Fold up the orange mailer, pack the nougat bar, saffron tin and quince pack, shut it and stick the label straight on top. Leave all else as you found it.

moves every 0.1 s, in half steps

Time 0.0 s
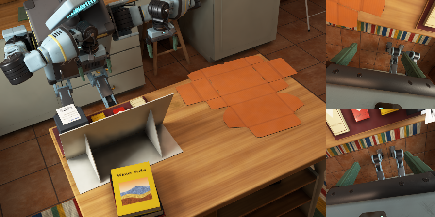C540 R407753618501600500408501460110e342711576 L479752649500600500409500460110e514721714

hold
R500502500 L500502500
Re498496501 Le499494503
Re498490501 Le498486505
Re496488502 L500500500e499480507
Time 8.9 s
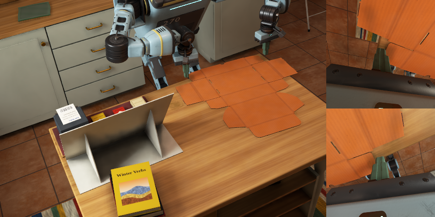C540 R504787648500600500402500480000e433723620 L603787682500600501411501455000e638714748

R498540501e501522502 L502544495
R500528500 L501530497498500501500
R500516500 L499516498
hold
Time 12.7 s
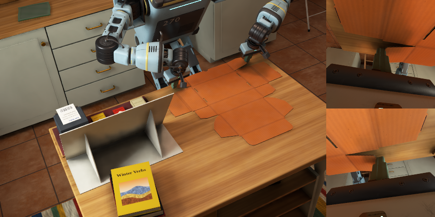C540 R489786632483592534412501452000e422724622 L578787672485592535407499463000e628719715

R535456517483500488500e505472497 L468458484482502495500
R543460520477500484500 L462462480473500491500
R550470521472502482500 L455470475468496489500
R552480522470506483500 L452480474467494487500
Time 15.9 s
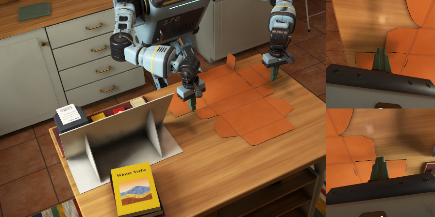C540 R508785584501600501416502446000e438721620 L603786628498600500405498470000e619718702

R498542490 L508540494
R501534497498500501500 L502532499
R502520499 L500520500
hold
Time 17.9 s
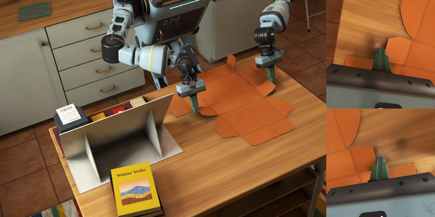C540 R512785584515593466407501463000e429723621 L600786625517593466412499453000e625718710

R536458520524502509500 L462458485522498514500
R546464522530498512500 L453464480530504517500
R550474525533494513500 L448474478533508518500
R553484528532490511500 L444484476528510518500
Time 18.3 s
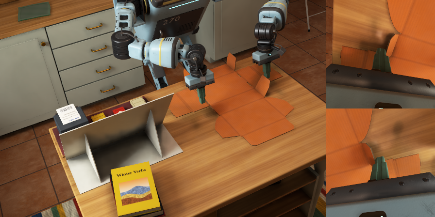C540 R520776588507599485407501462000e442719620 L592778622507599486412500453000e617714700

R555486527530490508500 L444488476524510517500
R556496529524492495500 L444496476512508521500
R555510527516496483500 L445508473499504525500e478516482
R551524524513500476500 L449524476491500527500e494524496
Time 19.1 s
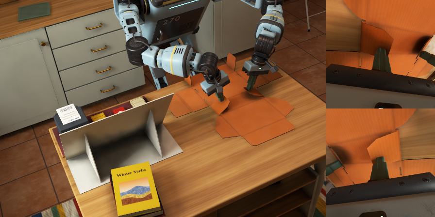C540 R540785598527595513414530459000e454730622 L571786612472595487414469460000e609726693

R506532504505500491500e494516501 L494530496
R503518501e494504501 L497518499499500503500
R500506500 L500502500
R498494501 L500480500
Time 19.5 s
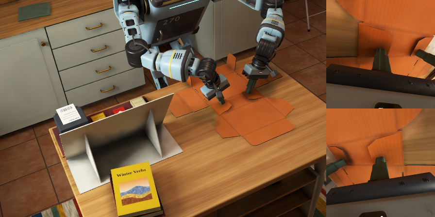C540 R541788598532594515415535460000e453732622 L571790612469594485415466460000e609729693

R498480501 L502454504
R497460499 L506430513499508498500e516460510
R498450501498500501510 L511426528498516496500e523456516
R497450512497500504500 L515444541498526492500e527466525
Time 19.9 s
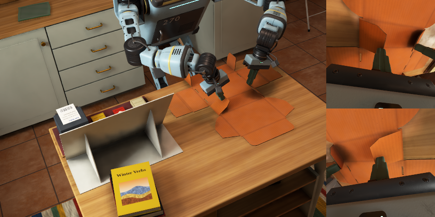C540 R541781598531594514415534460002e452728621 L572776615469594487412467466000e612721696

R496458524497500508522 L518466551498532492500e530478530
R492476535494500512500 L519472555498536492500
R491492542493500514515 L518474558498536492500
R490500545493500514500 L516478557497536493500
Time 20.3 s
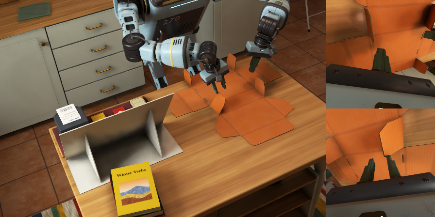C540 R539775605523597511413526459037e451723620 L576769627473596492404472490000e619717703

R493500545493500514516 L511480557497536493500
R491500546493500514500 L504484556498534492500
R491500546493500514515 L495488555498534490500
R490500545494500516500 L484494554498536490500e515490522
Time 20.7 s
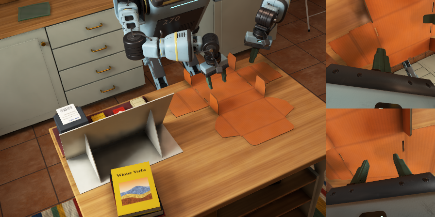C540 R537775615513599505410514458067e453721620 L577766639478597496404478517000e624715710

R492502544494500516514e519486502 L477500555498536492500e510488517
R492512544493500514500e521488503 L473502555498536492500
R492522539494500512503 L473502555498534492500
R495534527497500508500 L471504556498534492500
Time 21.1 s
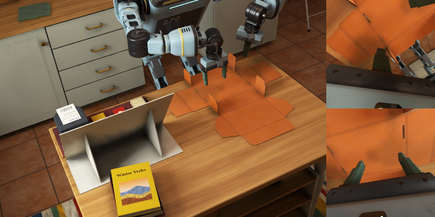C540 R535778625502600501409502458084e457719621 L571766651483599500411485543000e627714713

R498538514498500505500 L473504555498536492500
R499542507 L473504555498536492500
R501540502 L472502553498534490500
R500534500 L472502553498534490500e500492500
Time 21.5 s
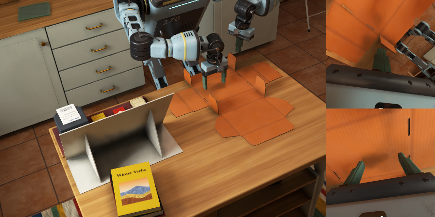C540 R535786627500600500409500458084e458724622 L565766663490600501425492566000e628713715

R499528498 L471504556498536492500e501486502
R500520500 L471504556498536492500e499492498
R500514500 L471506551498534492500e497496493
R498516501 L471526547499532494500
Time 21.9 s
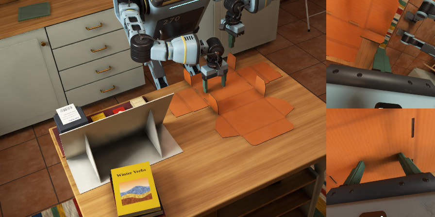C540 R535790627501600500409500458084e458726622 L559767676497600501445498584000e627712714

R498522501 L476546538499528494500
R498526501 L483564519500518496500
R498532501 L489570501
L497562493
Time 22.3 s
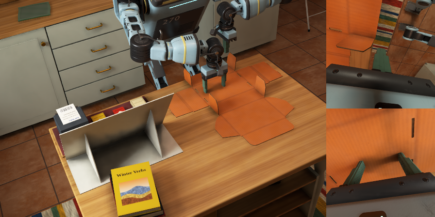C540 R535790627501600499409501458084e458726622 L554780681501600500458500591000e625718711

L499546494
L500524496
hold
L501502497
hold
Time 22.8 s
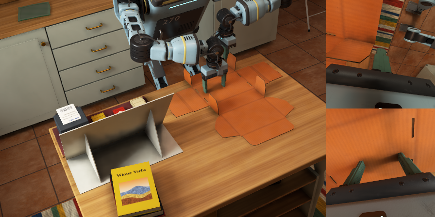C540 R535790627501600499409501458084e458726622 L554786681500600500458500591000e624722710

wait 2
L503500496
L505500496
hold
L503502496
hold
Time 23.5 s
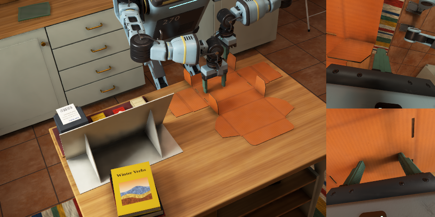C540 R535790627501600499409501458084e458726622 L554786680500600500458500591000e625722710

hold
L503502488
L508500479499498503500
L508490479
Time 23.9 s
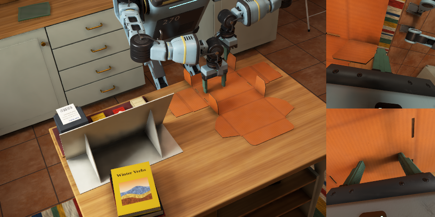C540 R535790627501600499409501458084e458726622 L555786678499600500457500590000e625722710

L508480483500500500500
L509474482e498478496
L510470480e502474499
L512470474
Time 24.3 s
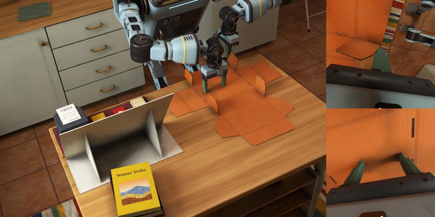C540 R535790627501600499409501458084e458726622 L556780675500600500457499590000e625719710

L515470471
L517472465
L518476463
L519480460
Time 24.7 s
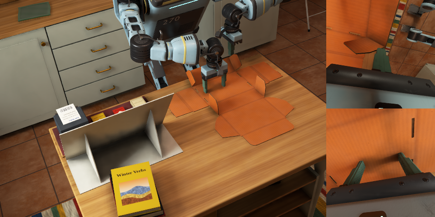C540 R535790627501600499409501458084e458726622 L559774669500600500457499590000e625715710

L520484457
L521490455
L522498454
L523504456
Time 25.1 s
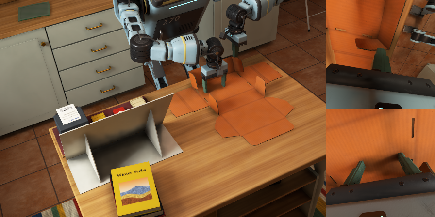C540 R535790627501600499409501458084e458726622 L563772660500600500457500590000e624715708

L521508457e494496492
L521512457
L521516459
L518518463
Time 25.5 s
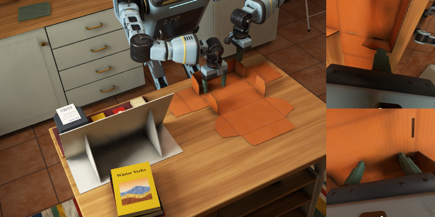C540 R535790627501600499409501458084e458726622 L567774652500600500457499590000e622715706

L517516465500500500508
L519502465
L521484459500500500524
L525470450
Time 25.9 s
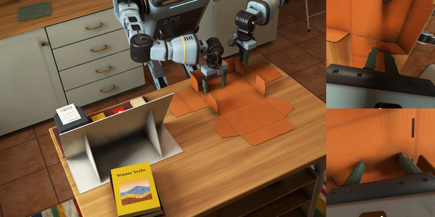C540 R535790627501600499409501458084e458726622 L571771644500600501457499590024e620715704

L526468443498500501526
L528480442
L527494445500500500531e482492480
L525502446e478494477
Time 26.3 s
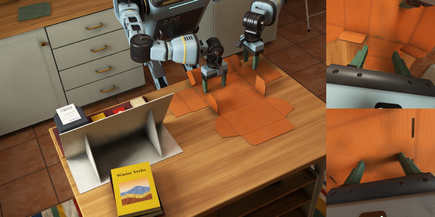C540 R535790627501600499409501458084e458726622 L577767632499600500457499590067e616713699

L525502446500500500531e475498474
L526502448
L524508449497500499527
L523524449
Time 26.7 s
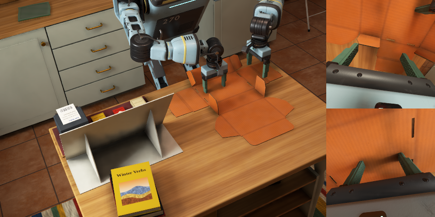C540 R535790627501600499409501458084e458726622 L582768621500600500457500590110e610713694

L521540455500500500500
L513558472
L506566488
L501560497
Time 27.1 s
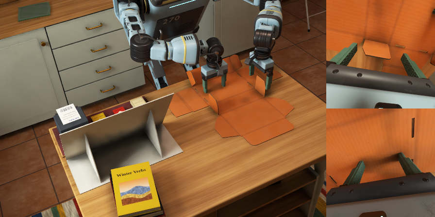C540 R535790627501600499409501458084e458726622 L584781617500600500457499590110e606719690

L501544497e501516502
L501524497e502504499
hold
hold
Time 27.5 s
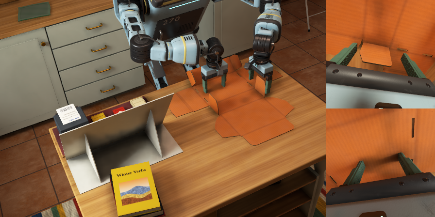C540 R535790627501600499409501458084e458727622 L584785617500600500457500590110e606721690

hold
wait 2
L501506497
hold
hold
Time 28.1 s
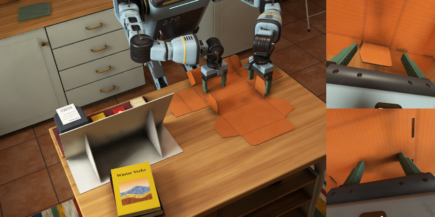C540 R535790627501600499409501458084e458727622 L584785617500600500457500590110e606721690

hold
L502502508
L500498518
L499488516
